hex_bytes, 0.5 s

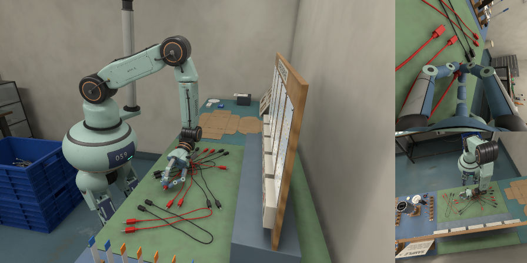R -119 518 692, -36 46 -81, -89 -45 14, 4, tips 0 -12 145, 4 2 143, -11 8 146. Base. Camera 556, 0 40 92, 100 1 0

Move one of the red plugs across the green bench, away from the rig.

74E79E8776E978B8A4FFA8007EE80F81480B8137E4816821800800800
